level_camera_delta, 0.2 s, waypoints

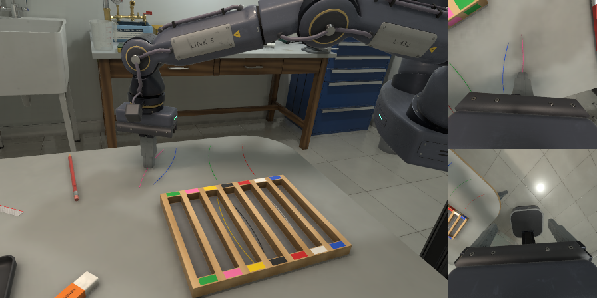R 189 85 882, 0 100 0, 33 0 95, 110. L -133 349 585, 0 100 0, -99 0 13, 0. Camera 1162, 4 47 88, 100 -8 0

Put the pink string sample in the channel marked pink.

R500500500500500500500 L510450490500500501500
